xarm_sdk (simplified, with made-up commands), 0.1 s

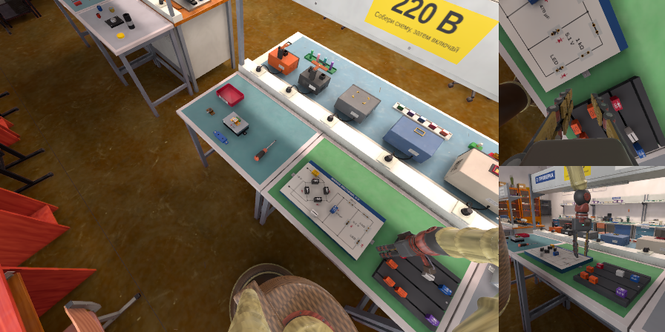R 538 -14 107, -1 1 -100, 96 -29 -1, 40. Base. Camera 16 244 1054, 26 37 -89, 82 -57 0
arm.set_servo_cartesian([538.5, -14.3, 106.6, -179.3, -0.3, 73.0])
arm.set_gripper_position(260)
base.move(0.0, 0.0, 0.0)

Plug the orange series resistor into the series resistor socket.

arm.set_servo_cartesian([542.3, -53.5, 103.1, -179.7, 0.0, 82.5])
base.move(0.0, 0.1, 0.0)
